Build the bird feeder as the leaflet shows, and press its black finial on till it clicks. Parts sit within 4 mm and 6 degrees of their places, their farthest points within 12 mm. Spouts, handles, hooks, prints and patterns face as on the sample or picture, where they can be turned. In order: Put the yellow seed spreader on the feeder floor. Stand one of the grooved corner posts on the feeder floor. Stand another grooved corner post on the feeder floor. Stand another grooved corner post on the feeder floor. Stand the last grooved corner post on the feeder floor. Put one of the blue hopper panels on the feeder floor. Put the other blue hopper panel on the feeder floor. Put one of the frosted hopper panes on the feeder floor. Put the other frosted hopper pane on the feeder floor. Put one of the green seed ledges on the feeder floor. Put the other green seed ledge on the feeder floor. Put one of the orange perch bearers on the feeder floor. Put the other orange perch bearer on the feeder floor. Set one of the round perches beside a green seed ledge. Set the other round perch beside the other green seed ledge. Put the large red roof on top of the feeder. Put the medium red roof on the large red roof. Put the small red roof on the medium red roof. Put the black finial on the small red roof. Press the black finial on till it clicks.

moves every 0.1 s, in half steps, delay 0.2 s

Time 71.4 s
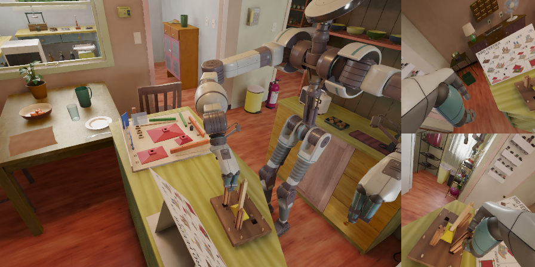C535 R529668406501600497527497404004t522541653i524576655m509556578e519603543 L602616338500600500577500563015t521467653i523417655m508446593e731581389

Ri501489497
Rt502510497
hold
Rm499496500
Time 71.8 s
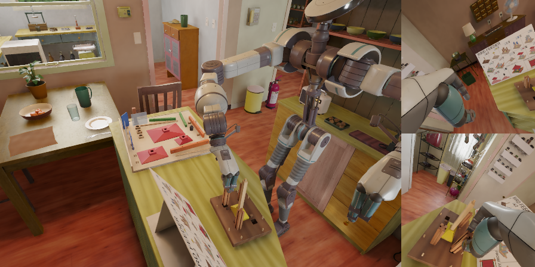C535 R529668406501600496527496404005t522541653i524576655m509556578e519604544 L602616337500600500577500563015t521467653i523417655m508446593e731581389

hold
Rm499496501
Rt501511497m500497502
hold
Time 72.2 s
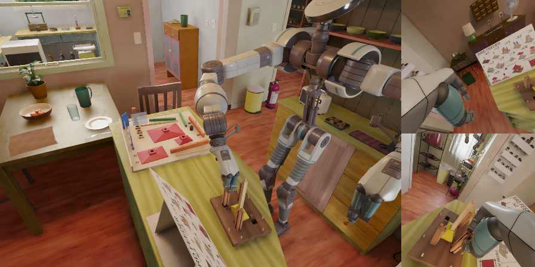C535 R529668406501600496527496404002t522541653i524576655m508550580e519604544 L602616338500600500577500563015t521467653i523417655m508446593e731581389

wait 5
R500502500500498500500
R498504499500496497500
R497506500
R499508502498498499500
